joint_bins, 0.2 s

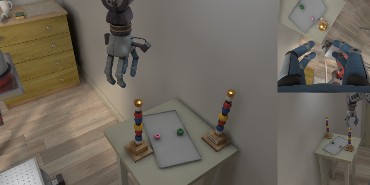R joints 48 29 95 0 56 100, 573 -429 355, -1 0 -100, -85 -52 0, 48, tips 18 -32 147, 18 32 147, -18 32 147, -18 -32 146. Torso joints 552. Camera 297 -957 761, 42 66 -62, 84 -54 0

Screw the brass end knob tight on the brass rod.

128 121 135 128 128 128 96 128 128 128 128 128 128 128 128 128 128 128 128 128
